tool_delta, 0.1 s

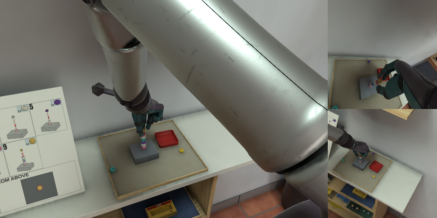R -49 511 623, -1 100 0, 30 0 95, 21, tips 15 29 124, 23 65 125, 7 65 125, -10 40 66, -21 39 59. Camera 630, 1 57 82, 100 -2 0

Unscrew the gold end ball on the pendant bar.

R502499501499499561491t500505500i500496500m500495500r500500500l499500500
